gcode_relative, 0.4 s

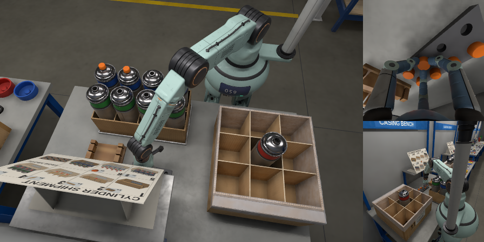R 518 -372 38, 5 -5 -100, 97 25 3, 20, tips 0 -18 146, 16 9 146, -15 8 146. Base. Camera 792 -156 1083, -47 -7 -88, -16 99 0

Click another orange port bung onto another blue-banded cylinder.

G91 G1 X0.4 Y-0.7 Z24.7 A0.0 B0.0 C0.0 S5.7
